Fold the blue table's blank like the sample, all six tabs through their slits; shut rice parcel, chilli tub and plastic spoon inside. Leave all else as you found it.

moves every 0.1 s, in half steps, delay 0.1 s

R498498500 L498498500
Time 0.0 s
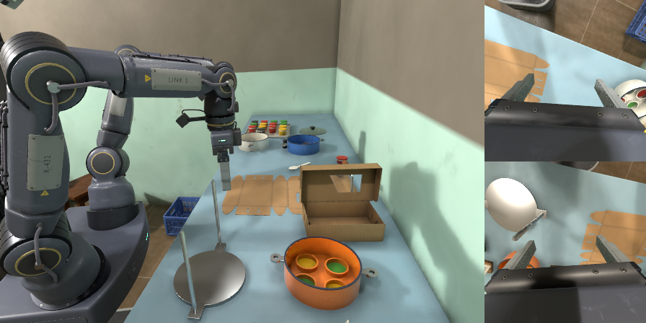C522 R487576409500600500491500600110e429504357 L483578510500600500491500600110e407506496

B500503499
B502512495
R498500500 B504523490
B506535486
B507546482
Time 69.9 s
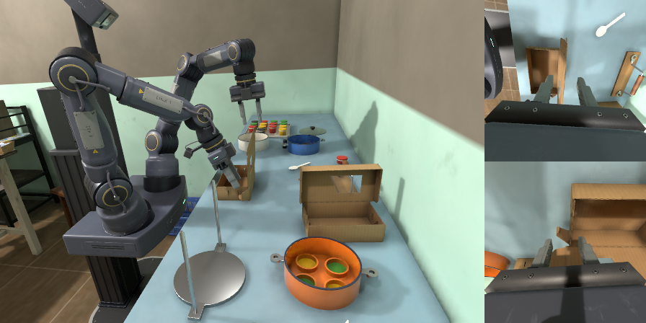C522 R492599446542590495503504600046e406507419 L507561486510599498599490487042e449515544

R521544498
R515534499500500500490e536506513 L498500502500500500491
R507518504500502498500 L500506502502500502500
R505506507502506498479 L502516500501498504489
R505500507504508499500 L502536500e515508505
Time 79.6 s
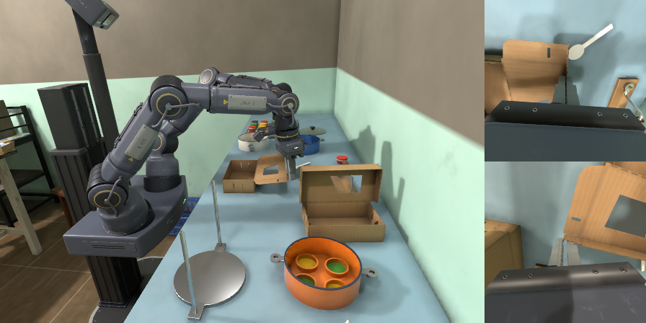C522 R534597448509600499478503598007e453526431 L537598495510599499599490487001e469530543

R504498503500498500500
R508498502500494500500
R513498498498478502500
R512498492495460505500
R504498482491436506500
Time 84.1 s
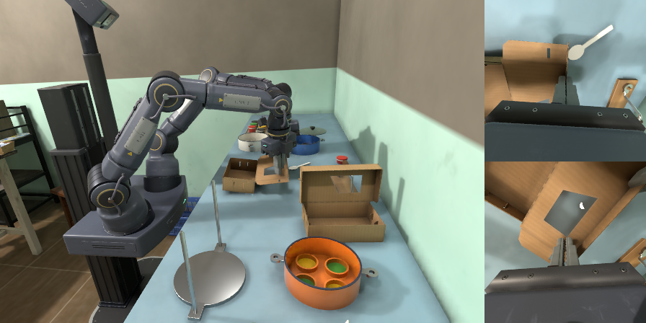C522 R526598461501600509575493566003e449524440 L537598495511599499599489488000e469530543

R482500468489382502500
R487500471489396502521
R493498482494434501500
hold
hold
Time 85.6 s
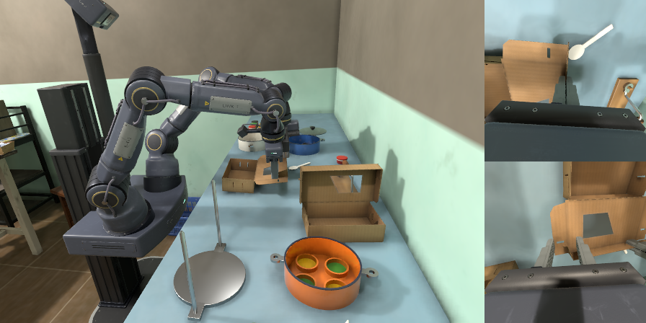C522 R521594452505595532505468595041e443520422 L537598495510599499599490488000e469530543

R488508487546506487500
R492506490537504489500
R493504493526502493500
R495502495515502497500
hold
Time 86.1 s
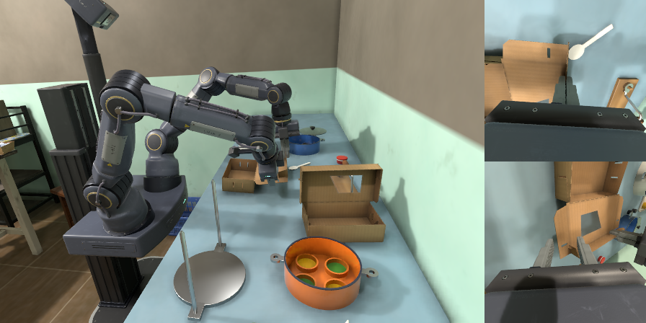C522 R519595449516578561504438579041e436521407 L537598495510599499599490488000e469530543

hold
hold
hold
R499506506500498498500
R502514513500496498500
R504524519
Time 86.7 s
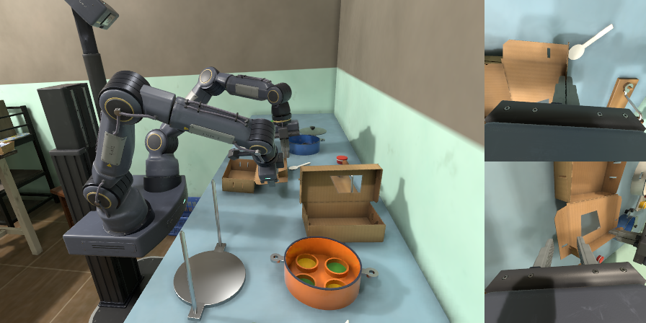C522 R519596449516577562503437578041e436522406 L537598495510599499599490488000e469530543

R505528524
R502524521
R501518516498500500495
R500506510
R500498508498500500493
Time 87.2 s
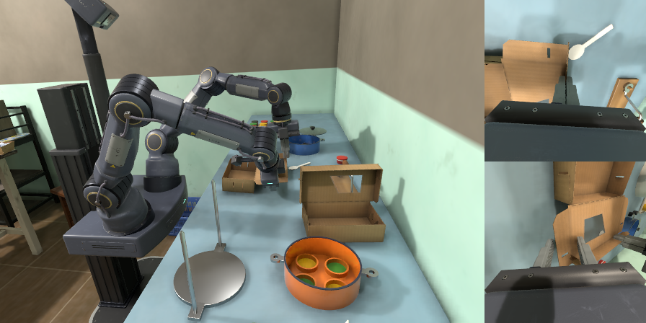C522 R520603454515577561502438578041e440524407 L537598495510599499599490488000e469530543

R499492504485502501500
R498492500471502504500
R496490499460504504497
R496490497452506505493
R496490499450506506500
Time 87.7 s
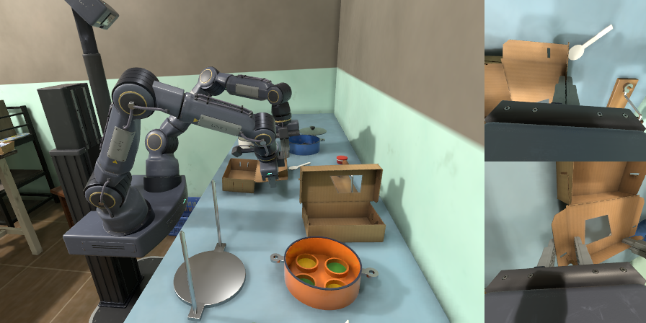C522 R520601454515589543506456590028e440521414 L537598495510599499599489488000e469530543

R500492502448506506496
R499494504452504505500
R499492506460504504491
R497492504473502503500
R497492504483502503493
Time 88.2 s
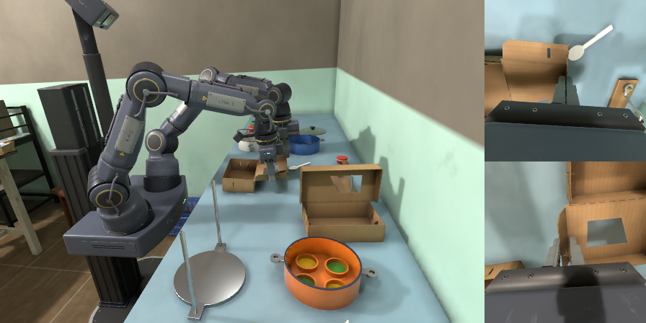C522 R520599454511599504511495599016e441518430 L537598495510599499599490488000e469530543

R497494504
R499496506498500500493
R499498506
hold
hold
R498498500
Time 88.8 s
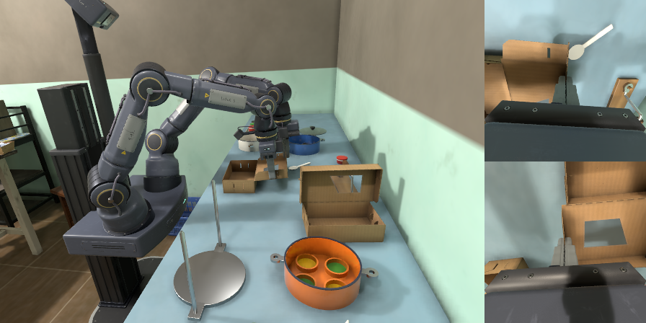C522 R520599455511599499512500599000e441518434 L537598495511599499599489488000e469530543

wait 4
R498496500
hold
hold
hold
L498500500502500500518
hold
hold
hold
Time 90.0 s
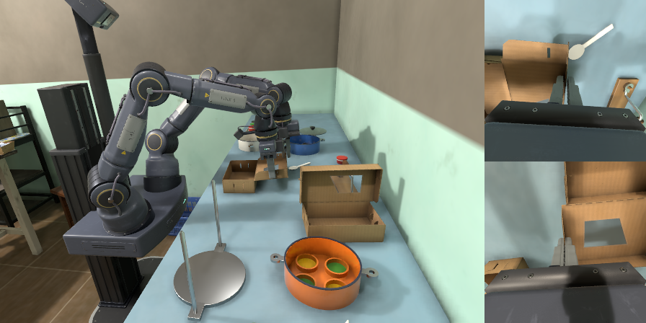C522 R520598455511599499512500599000e441518434 L537598495510599499599490488014e469530543

hold
hold
L498486502498496500500
L495464503498488500500
L494452507496460499500
L493458513492422500500
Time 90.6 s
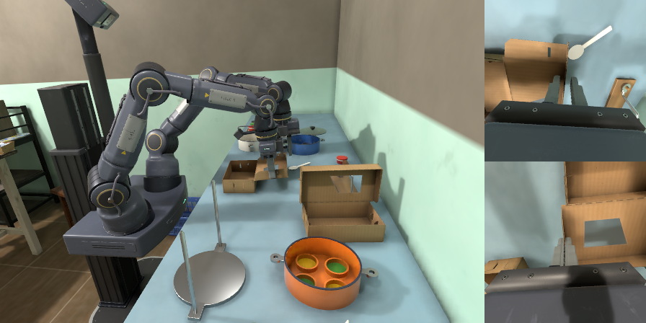C522 R520598455511599499511500599000e441518434 L537595495510599499599490491019e468529543

L496474520489394502500
L500486522487384502500
L502492523487382502500
L499496524487382502500
L499498524489382502500
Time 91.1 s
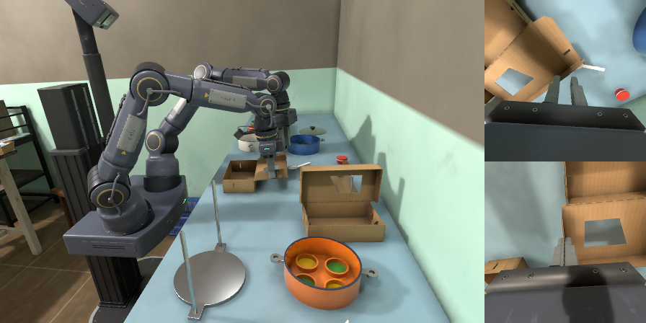C522 R520598455511599499511500599000e441518434 L536588500511599499569494573019e463525542

L501496525489382502500e494496499
L501496525487380502500
L501498527487382502500
L499498524487380502500
L500496522487382502500
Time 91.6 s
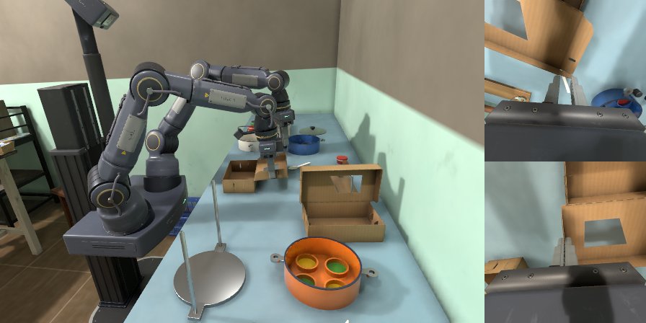C522 R520598455511599499511500599000e441518434 L537588506510600499469504595019e461522541

L500496522488390500500
L500498518490402500500
L499498514492418500500
L500498512494434501500
L498498510496456501500
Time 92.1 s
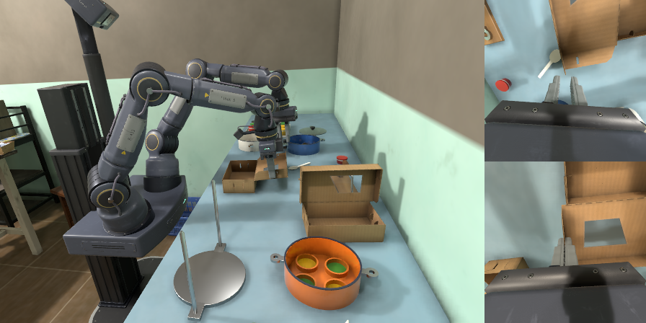C522 R520598455511599499511500599000e441518434 L537588512510599498406510532019e458520539

L499498506498478502500
hold
hold
hold
L498510500500500498500
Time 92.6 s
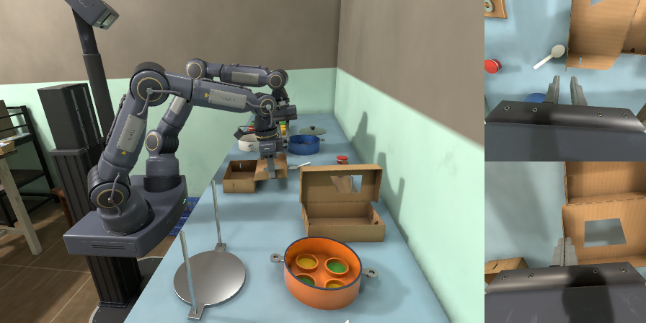C522 R520598455511599499511500599000e441518434 L538588513510600498401510511019e458520538

L498520500
L500532500500498498500
L502538498500496498497
L502534498
L500524500
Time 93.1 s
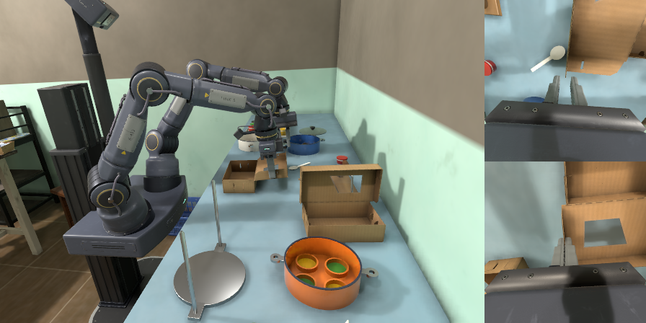C522 R520598455511599499511500599000e441518434 L538595513511599499401511510019e458520538

L498510502500500500482
hold
hold
L500498500500506500500
L502498498504536499500
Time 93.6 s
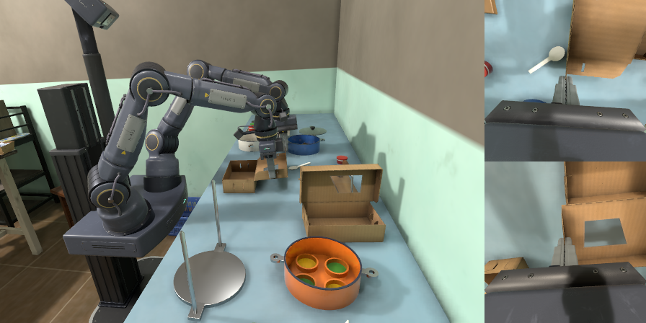C522 R520598455511599499511500599000e441518434 L538597513511599499401511510000e459521538

L507498497507568497500
L509498494511598498500
L510498492513612498500
L506498489513620498500
L504498489513618498500
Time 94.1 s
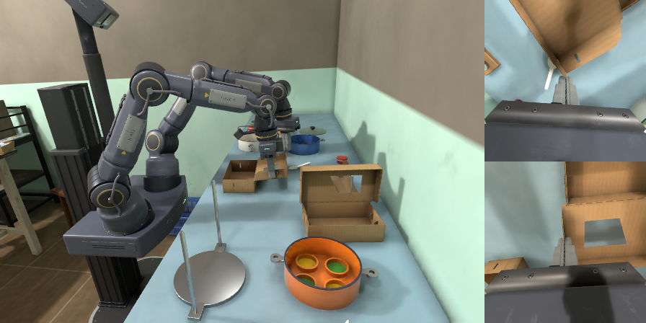C522 R520598455510599499511500599000e441518434 L541597511511599499435508576000e462523540

L503498486513620498500
L501498486513618498500
L498498487511608498500
L498498489510592500510
L497498493506554499508
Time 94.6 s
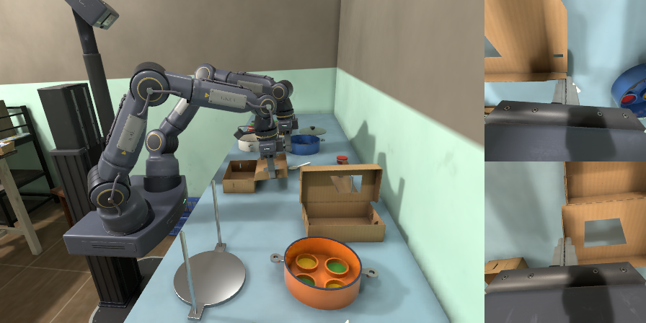C522 R520598455511599499511500599000e441518434 L541597508511599498530499595000e465526544

hold
L498498500500502500500
hold
hold
hold
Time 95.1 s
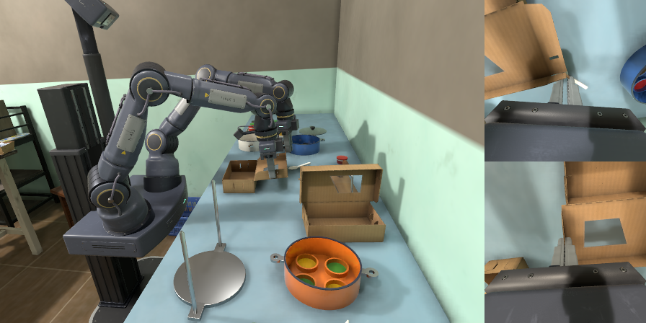C522 R520598455511599499511500599000e441518434 L541597508510599498545497589007e466527544

L503498496500502500500
L509498496500506500500
L513498496504522501500e518518500
L513498505508540502500e522522500
L509496516511564504500
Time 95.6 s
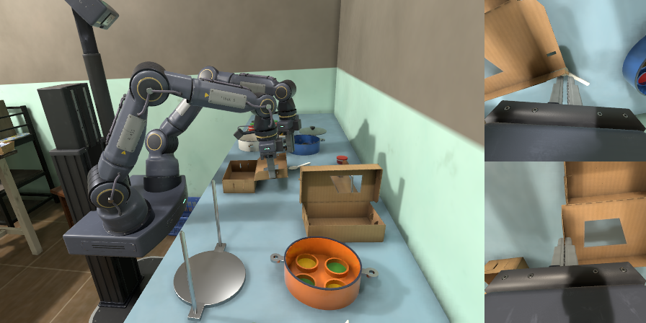C522 R520598455511599499511500599000e441518434 L544597507510600499554496584007e468529544

L501498527515584505500
L493500533518594504500
L483500531518592504500
L476500526518586502500
L472502517516572501500
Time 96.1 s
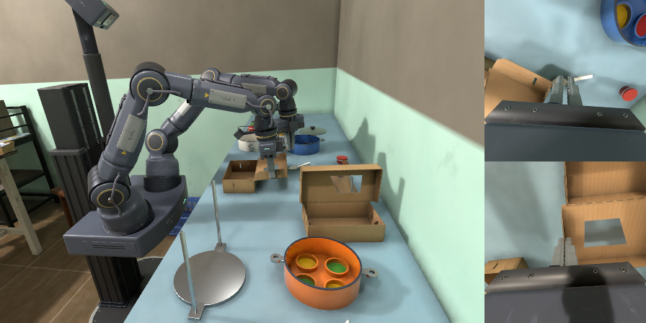C522 R520598455511599499511500599000e441518434 L543597514508599507597491523007e469531547

L475500501513548498500
L479500492510528500500
L487498485
L495498485502504500500
L496500487
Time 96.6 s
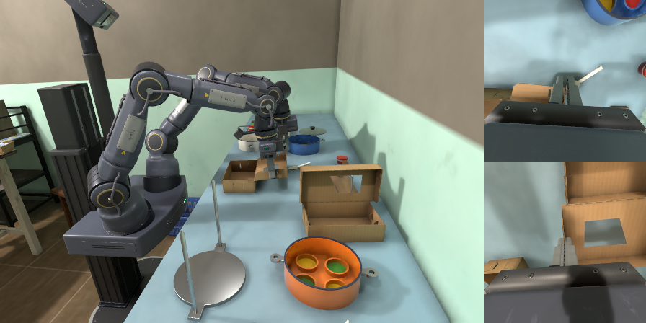C522 R520598455511599499511500599000e441518434 L538597514511599513599490490007e466528548

L496500489
L496498489
L498498489500500500493
L498498491
hold
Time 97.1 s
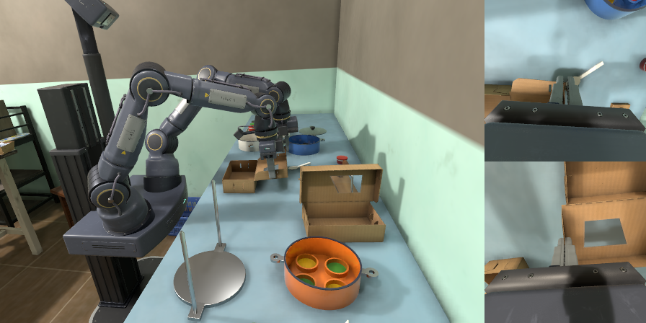C522 R520598455511599499511500599000e441518434 L538597511511599513599490490007e467528547

hold
L496498497498500500500
hold
hold
hold
L488500498496470499500
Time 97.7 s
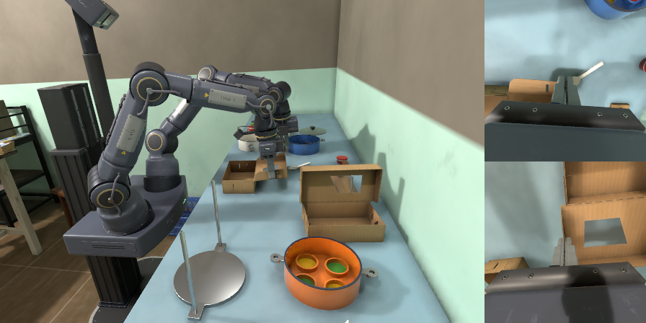C522 R520598455511599499511500599001e441518434 L538597511511599513599490490003e467528547

L480500496492436500500
L471502490490406500500
L466502485487390502500
L466502477485380501500
L471500472485380501500
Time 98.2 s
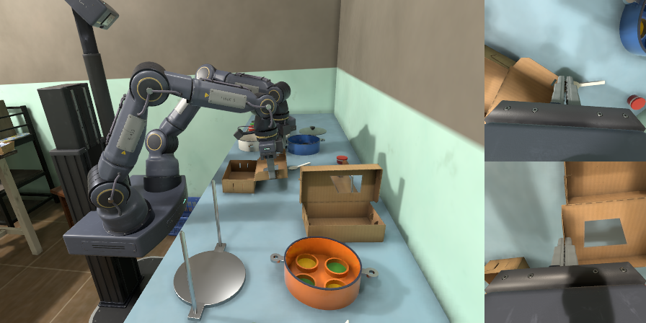C522 R520598455511599499511500599000e441518434 L533598510503599511587492549003e465526544

L478500467487382502500e496496489
L485500464487380502500
L493500462487380502500
L499498463487380502500
L507496465488380500500
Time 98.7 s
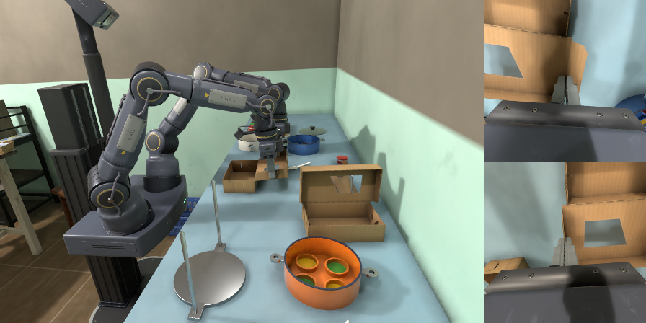C522 R520598455511599499512500599001e441518434 L529598502497600498497502600003e463524541

L514496470488386500500
L515496478490412500500
L513498488494442499500
L507498495496470499500
L500498500500496498500
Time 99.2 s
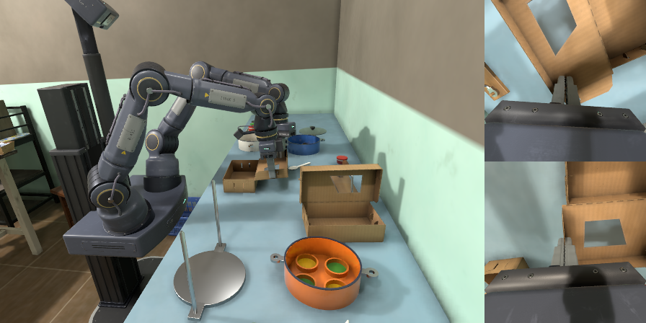C522 R520598455511599499512500599001e441518434 L532598495502599488422509562003e462523536

L492500511504538499500
L484500519509576498500
L482500529511604498500
L485500534513614498500
L491500535513616498500
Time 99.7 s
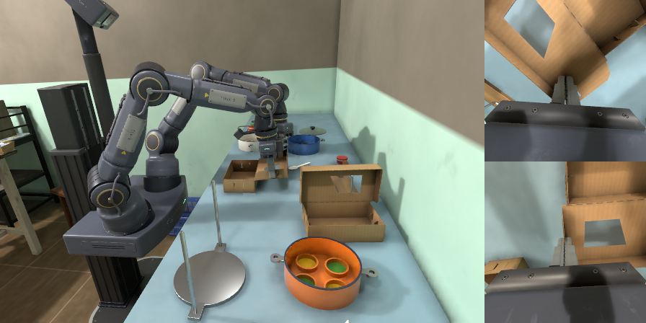C522 R520598455511599499512499599001e441518434 L530598498499600492453507588003e462523539

L496500532511604498522
L498498518506564499500
L497498505504524501500
hold
hold
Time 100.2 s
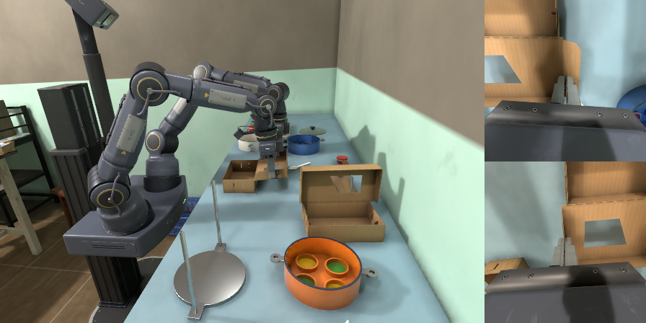C522 R520598455511599499512500599000e441518434 L529598504497600501522500598011e463524542

hold
L498496500500500500504
L500482500498500500500
L498466502492500498506
L494470509472498498500
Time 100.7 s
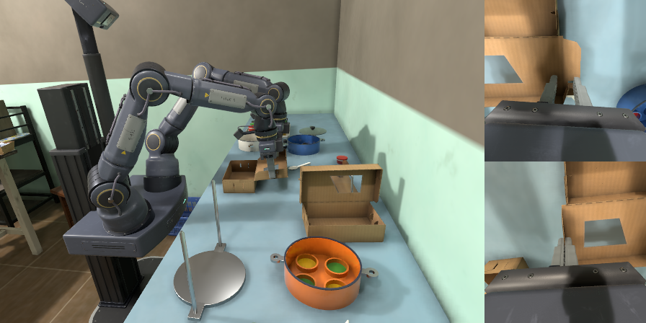C522 R520598455511599499511500599000e441518434 L529597504497600501522500598029e463524542

L493484517451494498504
L491500523441492498500
L492504521441494498500
L493508517447494498500
L493508515453494499504e487516565
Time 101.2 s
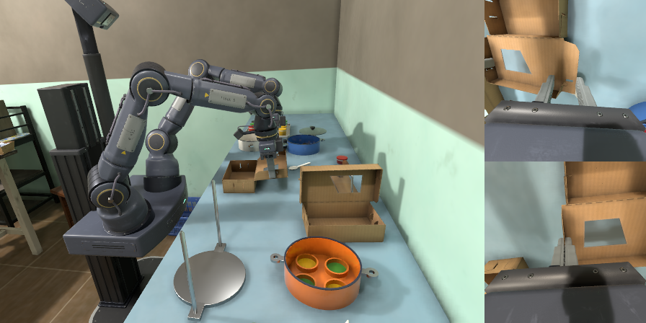C522 R520598455511599499511500599000e441518434 L527594508499593463518537591039e457522558

L492506511462496498500
L494504509472498498500
L495502503484498499500
hold
hold
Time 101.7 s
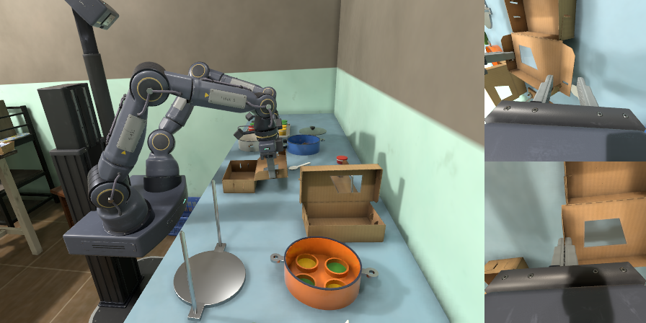C522 R520598455511599499511500599000e441518434 L526596511502577436516563576043e454525570

hold
L499504494502502500500
L498512487
L500522480502500502500
L499526475
L499524475
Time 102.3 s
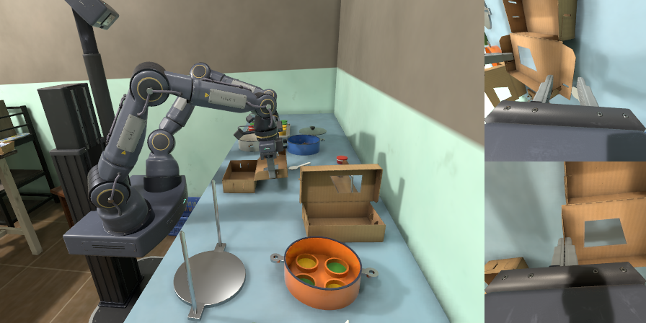C522 R520598455511599499511500599000e441518434 L526598508501577437516562576043e455526569

L497516483500500500494
L496506489
L497500493502500498492
L496494497515498497500
L498492502529498496497
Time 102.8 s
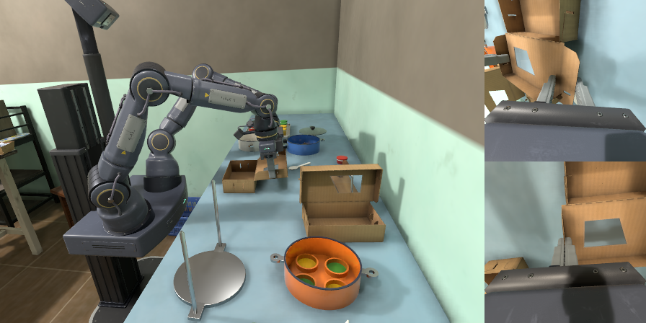C522 R520598455511599499511500599000e441518434 L526602504501578437516562577035e458527568

L498490502542496496500
L498490500546494495496
L496490499550494494500
L496490497552496494495
L496492497546496493500
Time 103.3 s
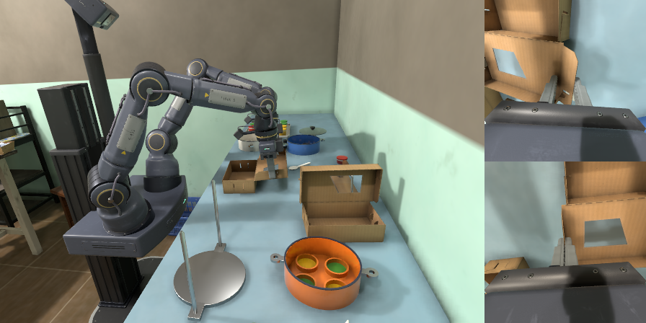C522 R520598455511599498511500599000e441518434 L526600505506595468514531594028e455521556

L499492496540496494492
L497492495527496497500
L497492493517498497492
L497494495
L497496495502500500493
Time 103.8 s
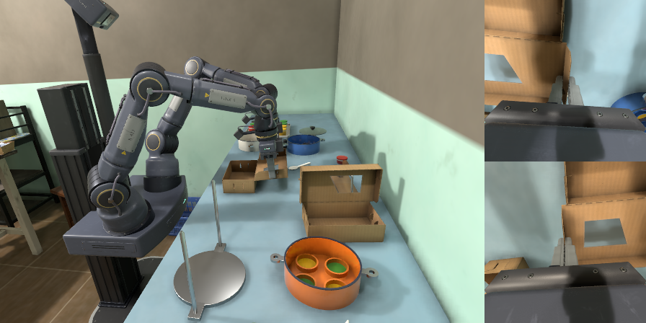C522 R520598455511599499511500599000e441518434 L526599504510599498512501599007e455519545

L497498495
hold
hold
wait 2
R500502500 L500502500
R502506500 L502508500
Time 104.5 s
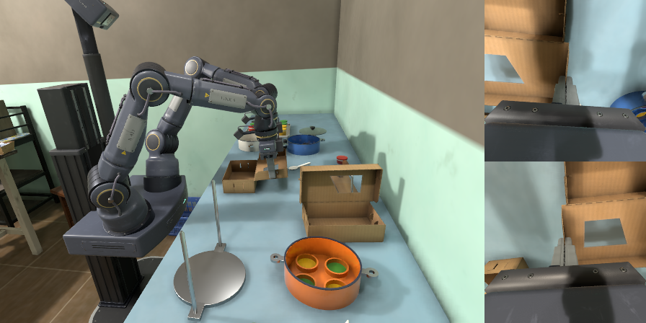C522 R520598455510599499511500599000e442518434 L526598504511599499512500599000e455519545

R502514500 L502514500
R504524501 L504524501
R504532499 L504534499
R504536501498500498509 L504538499500500498509
R500530500 L500530500
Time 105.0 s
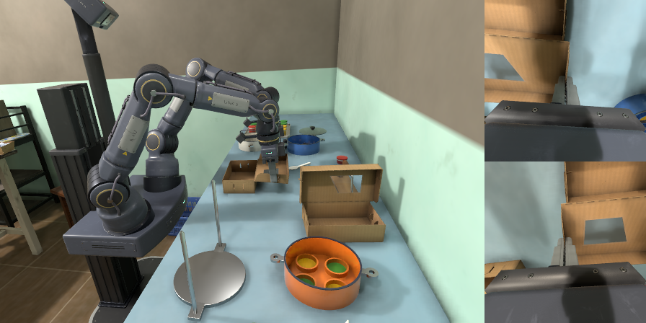C522 R521603455509600499512500599001e444519434 L527603503509600499512500599002e458520544

R498522502500500498517 L498522502500500498517
R498514502500500498500 L496514501
hold
R498500500
hold
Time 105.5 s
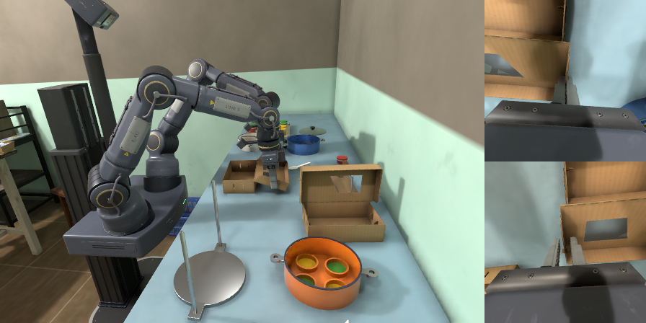C522 R521607455510600499511500599018e445520435 L527606503509600499512500599005e459521543

L500500500
hold
hold
hold
R496472499500500500503 L496472501
R491444494500500500509 L497448504500500498512
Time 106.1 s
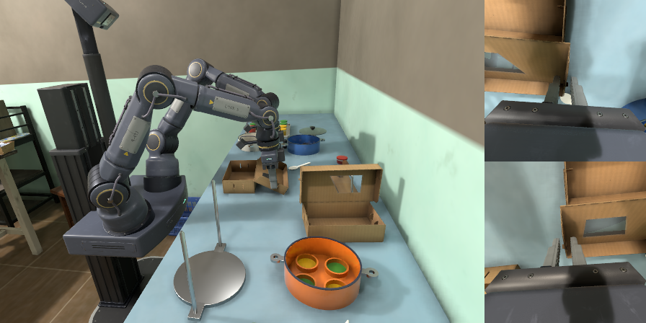C522 R521606455510599499511500599018e445520435 L527606503510599499512500599019e459521543

R480432459 L526436511500500492500
R470440418500502502517 L561442522498500487523
R466462385 L593462533498498481500
R466484377501502504508 L607488538496498479528
R465494371 L614500541498500477500
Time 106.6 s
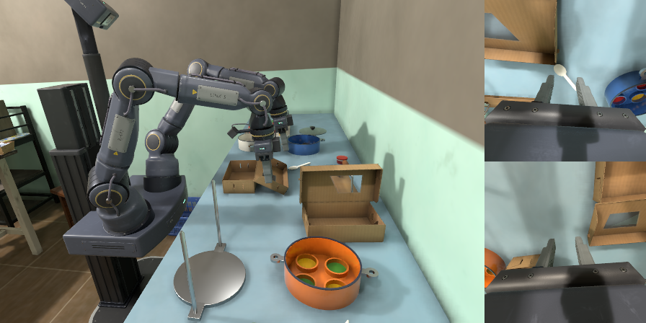C522 R515593437509600499512500599042e435515426 L541593509520598498511500599047e459521544

R463494368501502504507 L614500541498500477508
R462492366499504504500 L605498537498500477500
R463492368499504504508 L589498532498500479505
R463492368 L573498525497500483500
R465494371500502502507 L554500517498500487500
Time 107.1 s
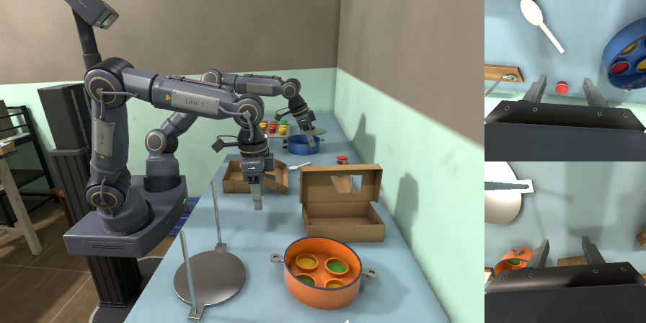C522 R506591403506600499515500599058e427514414 L568594518538593496511500599066e470531544

R464494366499504504500 L531500510
R464492366501504504508
R465494371
R463494368500502502508 L498498502
R465494372499502504500
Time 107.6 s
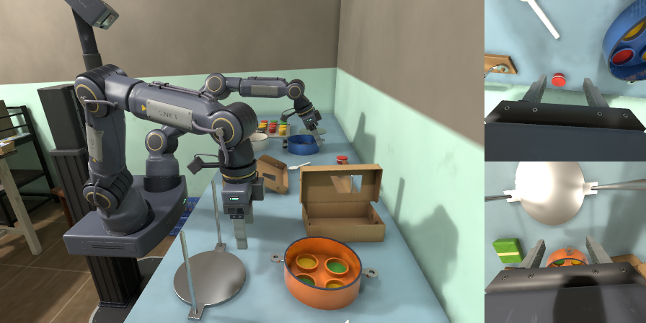C522 R497590368503600500517499599080e426517405 L574594520541591496511500599066e474535543

R465494372499502504505
R468494385499502504500
R472494398500502502504
R479494422500502502500
R482496439
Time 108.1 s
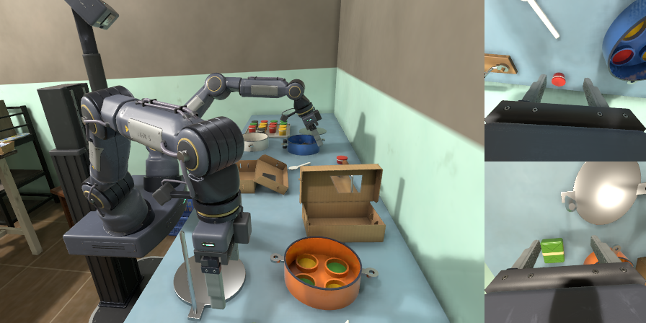C522 R489589337500600501519499598090e432527393 L574594520541591496511500599066e474535543

R488498467
R494498489
hold
hold
hold
